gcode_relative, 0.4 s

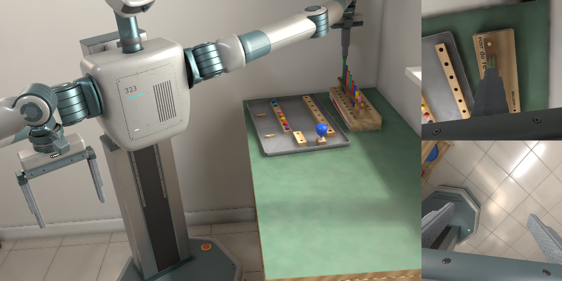R 413 -343 288, 0 0 -100, 0 -100 0, 128. L 13 972 234, 0 0 -100, 54 84 0, 0. Base. Camera 1252 -414 833, -78 42 -48, 52 84 -12

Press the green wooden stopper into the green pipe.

T1 G91 G1 X0.1 Y-2.2 Z-0.7 A0.1 B0.1 C0.0 S128.0
T2 G91 G1 X0.8 Y-2.1 Z-8.0
